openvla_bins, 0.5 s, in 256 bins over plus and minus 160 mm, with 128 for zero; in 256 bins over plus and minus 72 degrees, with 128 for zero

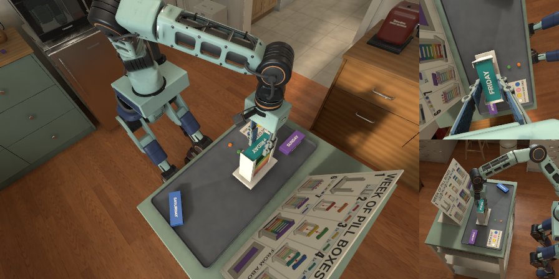R 152 15 651, 8 57 82, -70 -55 46, 39. Camera 717, -9 -57 -82

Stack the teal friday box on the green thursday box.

130 142 148 128 128 128 51
